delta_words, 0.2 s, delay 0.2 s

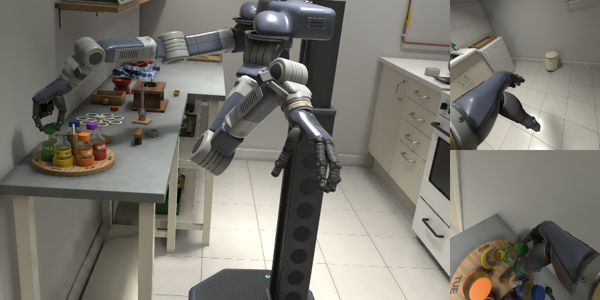R -462 430 1300, 0 100 0, -96 0 -29, 14, tips 15 26 124, 16 66 126, 6 45 62, -10 42 56, -22 42 51. L 172 361 878, -21 91 -35, -68 12 72, 96, tips 15 12 123, 21 -106 124, 4 -106 125, -13 -107 122, -28 -104 102. Base. Camera 546, 2 34 94, 100 -7 0

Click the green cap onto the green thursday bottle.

R left 2 down 3 away 6 tipnear 7 tipright 2 close 14t502517495i502483495m500500501r500500500l500500500 L tipaway 0 B500500500
